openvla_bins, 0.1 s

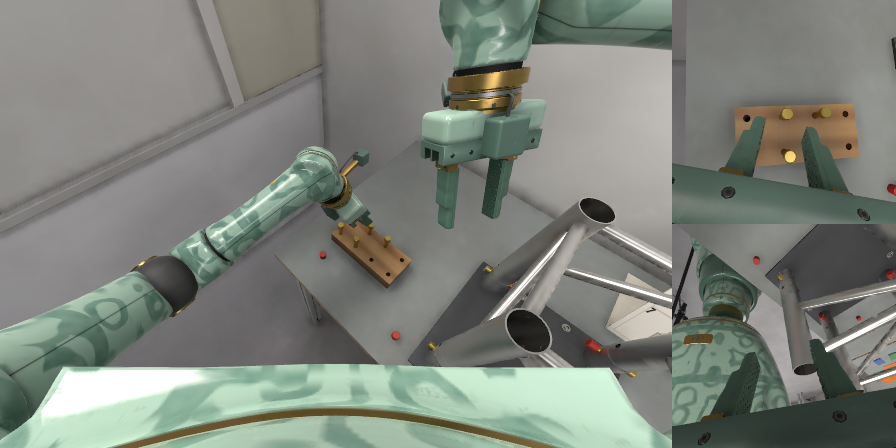R 165 -15 322, 12 88 47, 97 -21 13, 52. L 60 -23 611, 47 29 84, 50 70 -52, 38. Base. Head 0 57. Camera 636, 0 -54 -84

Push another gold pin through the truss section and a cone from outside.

128 128 128 128 128 128 120 132 129 130 128 127 129 89 128 128 128 128 128
